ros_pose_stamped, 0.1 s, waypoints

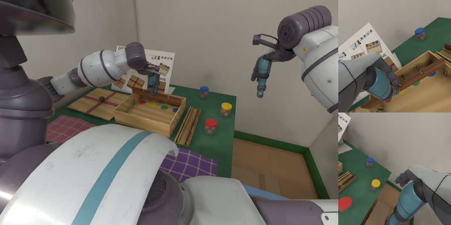R 689 -440 1081, -1 0 -100, 100 0 -1, 119, tips 21 -14 152, 30 130 154, 6 130 155. L 759 41 928, -2 3 -100, -100 8 2, 0, tips 21 -49 153, 30 -68 154, 6 -69 154. Base. Camera 28 -269 1376, 77 23 -60, 29 -96 1
right_pose: {position: {x: 0.6894, y: -0.4397, z: 1.0806}, orientation: {x: -0.707, y: -0.707, z: 0.003, w: 0.004}}
right_gripper: {position: 0.1190}
right_thumb: {thumb_x: 0.0213, thumb_y: -0.0136, thumb_z: 0.1519}
right_index: {index_x: 0.0300, index_y: 0.1296, index_z: 0.1536}
right_middle: {middle_x: 0.0057, middle_y: 0.1302, middle_z: 0.1545}
left_pose: {position: {x: 0.7586, y: 0.0405, z: 0.9275}, orientation: {x: -0.680, y: 0.733, z: 0.019, w: 0.003}}
left_gripper: {position: 0.0000}
left_thumb: {thumb_x: 0.0214, thumb_y: -0.0489, thumb_z: 0.1527}
left_index: {index_x: 0.0299, index_y: -0.0681, index_z: 0.1541}
left_middle: {middle_x: 0.0065, middle_y: -0.0687, middle_z: 0.1543}
base: {forward: 0.0000, left: 0.0000, turn_left: 0.000}

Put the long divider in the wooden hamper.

right_pose: {position: {x: 0.6894, y: -0.4398, z: 1.0804}, orientation: {x: -0.707, y: -0.707, z: 0.000, w: 0.000}}
right_thumb: {thumb_x: 0.0212, thumb_y: -0.0135, thumb_z: 0.1519}
left_pose: {position: {x: 0.7591, y: 0.0418, z: 0.9140}, orientation: {x: -0.679, y: 0.734, z: 0.004, w: -0.011}}
left_thumb: {thumb_x: 0.0244, thumb_y: -0.0746, thumb_z: 0.1422}
left_index: {index_x: 0.0289, index_y: -0.0526, index_z: 0.1475}
left_middle: {middle_x: 0.0068, middle_y: -0.0599, middle_z: 0.1498}
base: {forward: 0.0000, left: 0.0001, turn_left: 0.000}
